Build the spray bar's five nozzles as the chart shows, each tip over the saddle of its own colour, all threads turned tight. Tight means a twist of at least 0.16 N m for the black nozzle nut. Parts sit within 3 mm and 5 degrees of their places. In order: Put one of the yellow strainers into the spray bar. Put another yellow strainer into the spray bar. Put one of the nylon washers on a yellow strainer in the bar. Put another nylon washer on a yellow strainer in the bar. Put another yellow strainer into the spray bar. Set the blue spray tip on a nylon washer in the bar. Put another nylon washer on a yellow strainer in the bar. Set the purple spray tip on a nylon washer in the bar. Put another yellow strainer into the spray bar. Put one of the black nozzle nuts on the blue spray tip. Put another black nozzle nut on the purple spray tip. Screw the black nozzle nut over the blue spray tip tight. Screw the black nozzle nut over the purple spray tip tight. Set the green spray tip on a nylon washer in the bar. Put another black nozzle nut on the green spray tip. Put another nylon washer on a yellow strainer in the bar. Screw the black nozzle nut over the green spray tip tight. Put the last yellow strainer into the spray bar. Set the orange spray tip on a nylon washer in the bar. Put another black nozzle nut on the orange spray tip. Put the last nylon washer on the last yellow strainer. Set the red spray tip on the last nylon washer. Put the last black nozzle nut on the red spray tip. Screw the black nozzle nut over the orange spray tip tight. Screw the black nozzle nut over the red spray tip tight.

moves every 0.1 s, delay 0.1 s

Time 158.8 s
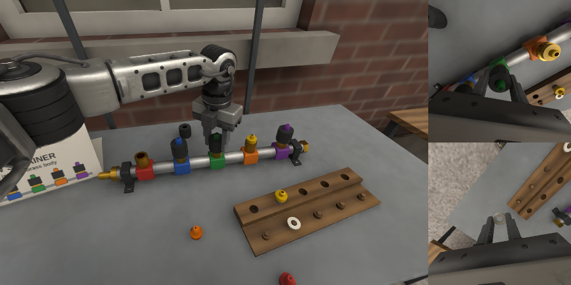C541 R610570308500600500406500533025e630533241 L502588346500600500572500431040e445531301

L502500500500560500500
L502500500500560500500
L502500500500560500500
L502500500500560500500
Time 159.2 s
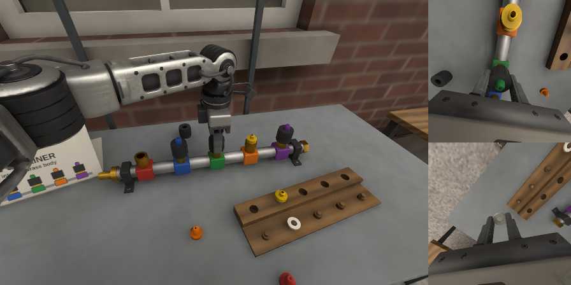C541 R610570308500600500406500533025e630533241 L502588346500600500492500400040e445531301

L502500499500560500500
L502500499500560500500
L502500499500560500500
L502500499500561500500
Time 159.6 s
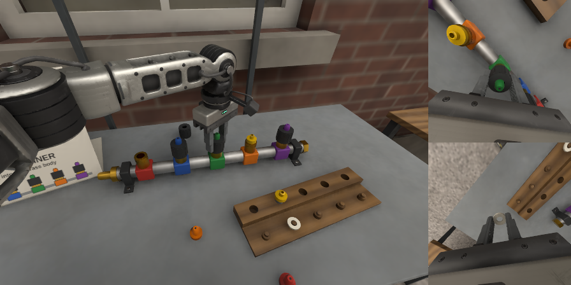C541 R610570308500600500406500533025e630533240 L502588347500600500425500434041e445532301

L501500501500561500500
L501500501500559500500
L501500500500541500500
L501500499500518500500
